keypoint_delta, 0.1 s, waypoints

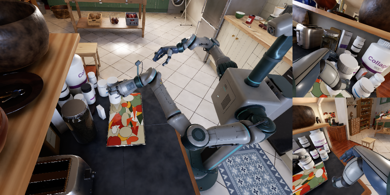R 112 490 766, -50 67 -55, -75 -2 66, 59, tips 15 10 122, 21 84 123, 4 85 123, -13 85 119, -28 87 105. L -141 537 566, -68 55 49, 59 1 81, 59, tips 14 -11 122, 23 -84 123, 6 -85 124, -8 -29 65, -17 -31 57. Camera 717, 5 73 68, 100 -6 0

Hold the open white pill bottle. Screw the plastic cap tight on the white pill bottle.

R501502510497494493494496503t500500500i500500500m500500500r500500500l500500500 L454508500481499480504498499t502466490i499519499m500522495r500500499l501501502
